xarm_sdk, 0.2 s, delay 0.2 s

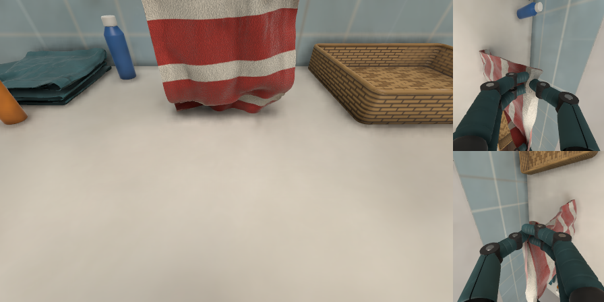R 570 -111 405, 67 -1 -74, -74 0 -67, 0, tips 0 -6 143, 12 -3 141, -12 8 145. L 564 110 405, 66 0 -75, 75 -1 66, 0, tips 0 8 144, 12 -6 145, -12 -7 145. Base. Head 0 42. Camera 192 0 245, 74 0 -67, 0 -100 0
right.set_servo_cartesian([569.7, -111.0, 405.4, -137.8, -0.7, -90.4])
right.set_gripper_position(0)
right.move_thumb(0.0, -6.1, 143.3)
right.move_index(11.5, -2.6, 141.3)
right.move_middle(-11.5, 7.8, 145.0)
left.set_servo_cartesian([564.1, 110.2, 405.5, 138.9, -0.3, 89.9])
left.set_gripper_position(0)
left.move_thumb(0.0, 8.3, 143.5)
left.move_index(11.5, -6.5, 144.6)
left.move_middle(-11.5, -7.2, 144.8)
base.move(0.0, 0.0, 0.0)
head.move(0.0, 41.9)

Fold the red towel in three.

right.set_servo_cartesian([539.0, -111.5, 377.9, -142.7, -0.7, -90.4])
right.set_gripper_position(2)
right.move_thumb(0.0, 13.4, 131.9)
right.move_index(11.5, -8.8, 137.7)
right.move_middle(-11.5, -10.6, 136.7)
left.set_servo_cartesian([533.4, 111.0, 377.4, 143.9, -0.3, 90.3])
left.move_thumb(0.0, -12.8, 131.4)
left.move_index(11.5, 9.0, 136.8)
left.move_middle(-11.5, 8.7, 137.5)
base.move(0.0, -0.2, 0.0)
